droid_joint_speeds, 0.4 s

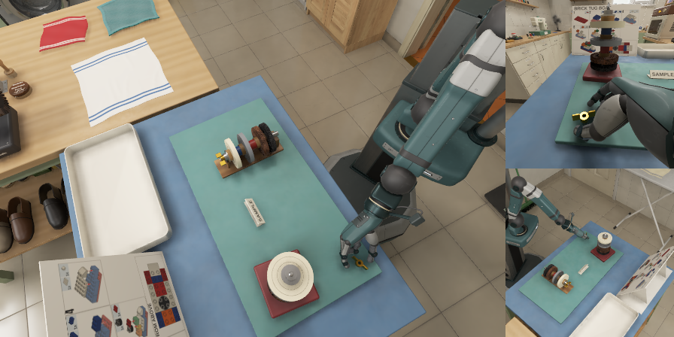R joints -5 7 133 -13 55, 573 81 887, 38 53 -76, 81 -59 0, 31, tips 15 15 124, 15 78 126, 6 43 74. Torso joints 468. Base. Camera 820 -23 1647, -31 -34 -89, -67 74 -4

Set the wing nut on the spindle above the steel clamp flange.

[-0.01, 0.01, 0.00, -0.01, 0.00, 0.74, 0.001, 0.017, 0.001, 0.000, -0.012, 0.000, 0.000, 0.000, 0.000, 0.000, 0.000, 0.000, 0.000]
